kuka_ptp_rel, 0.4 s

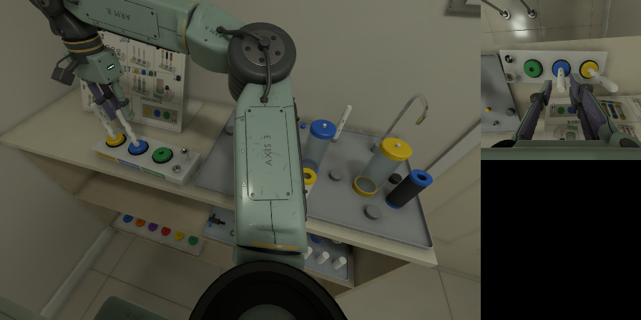R joints -11 116 -84 79 -65 101 -84, 549 446 1014, -1 0 -100, 5 100 0, 32. Torso joints 600. Base. Head 18 49. Camera 231 24 1326, 62 20 -75, 31 -95 0

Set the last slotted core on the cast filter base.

PTP_REL {A1 0.78, A2 3.99, A3 3.18, A4 -5.35, A5 2.22, A6 5.66, A7 -3.10}
